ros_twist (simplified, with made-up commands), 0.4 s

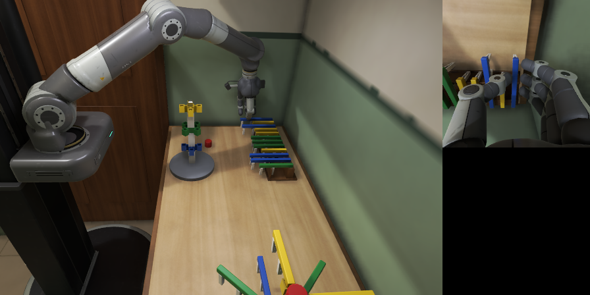R 677 371 102, 7 7 -100, -2 100 7, 14, tips 0 -20 176, 30 17 178, 0 18 178, -30 17 178. Base. Camera 473 -698 675, 7 81 -58, 100 -6 4

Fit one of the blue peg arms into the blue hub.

twist: {linear: {x: 0.004, y: 0.002, z: -0.042}, angular: {x: 0.00, y: 0.00, z: 0.00}}
gripper: {position: 0.016}
thumb: {thumb_x: 0.000, thumb_y: 0.000, thumb_z: 0.000}
index: {index_x: 0.000, index_y: 0.000, index_z: 0.000}
middle: {middle_x: 0.000, middle_y: 0.000, middle_z: 0.000}
ring: {ring_x: 0.000, ring_y: 0.000, ring_z: 0.000}
cmd_vel: {linear: {x: 0.000, y: 0.000}, angular: {z: 0.000}}
